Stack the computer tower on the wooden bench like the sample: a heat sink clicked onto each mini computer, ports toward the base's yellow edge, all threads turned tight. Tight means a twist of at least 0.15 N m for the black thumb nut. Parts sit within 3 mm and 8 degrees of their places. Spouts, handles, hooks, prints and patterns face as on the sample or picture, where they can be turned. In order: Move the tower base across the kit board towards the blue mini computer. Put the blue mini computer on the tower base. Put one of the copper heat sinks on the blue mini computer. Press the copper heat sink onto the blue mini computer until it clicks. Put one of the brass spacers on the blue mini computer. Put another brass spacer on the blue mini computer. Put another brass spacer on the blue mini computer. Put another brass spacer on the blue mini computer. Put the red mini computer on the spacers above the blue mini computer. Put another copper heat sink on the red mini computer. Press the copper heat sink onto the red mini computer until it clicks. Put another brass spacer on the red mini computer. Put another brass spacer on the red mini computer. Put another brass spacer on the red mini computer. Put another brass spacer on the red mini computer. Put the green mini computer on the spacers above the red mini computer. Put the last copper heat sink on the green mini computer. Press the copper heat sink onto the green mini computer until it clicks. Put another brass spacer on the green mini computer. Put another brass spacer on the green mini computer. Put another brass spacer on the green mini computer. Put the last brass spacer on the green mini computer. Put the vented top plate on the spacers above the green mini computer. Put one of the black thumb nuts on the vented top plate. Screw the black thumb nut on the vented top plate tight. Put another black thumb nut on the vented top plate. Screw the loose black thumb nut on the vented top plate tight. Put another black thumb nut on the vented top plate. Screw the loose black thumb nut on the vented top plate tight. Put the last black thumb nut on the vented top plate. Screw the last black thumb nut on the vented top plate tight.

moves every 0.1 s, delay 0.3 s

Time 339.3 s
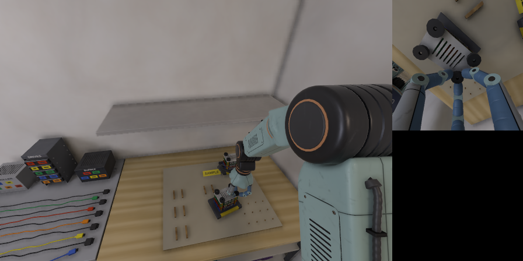C534 R551652352500600501594500534019t500482646i515508646m486509645e552525293

R500502499500559501500
R500502499500560500500
R500501499500560500500
R500502499500557501500
R500502499500534501500
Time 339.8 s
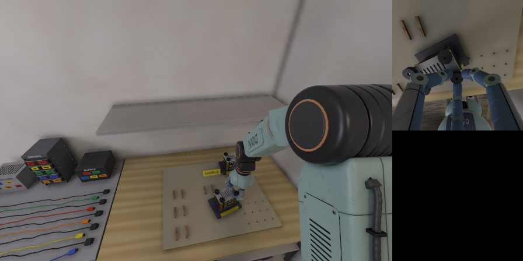C534 R551653352500600501571500430018t500481646i515508646m485508645e552525294

R500501500499512500500
hold
hold
Rt500504499i497498499m503498499
R500500500500496500500t500501500i499499500m501499500
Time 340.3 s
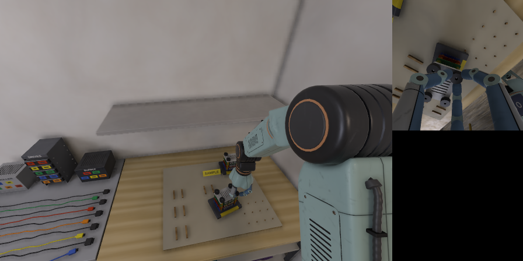C534 R551653352500600500524500403019t500481646i514508646m484508646e552525294

R500499500500475500500t500499500i501501500m499500500
R500498499500453499500t500498500i501501500m498501500
R500497500500443499500
R499497500500441500500
R500498500500441500500
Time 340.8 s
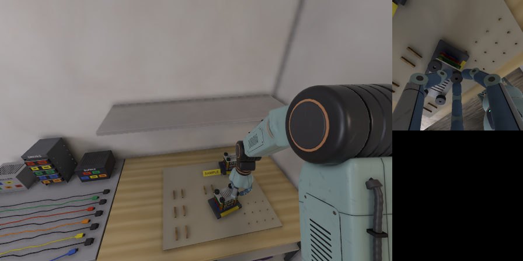C534 R551652352500600500558500419022t500479646i515509646m483508646e552525293

R500500500500441500500t500501500
R500500500500441500500
R500500500500442499500i501498499
R500500500501441499500i501497499
R499500500500440500500
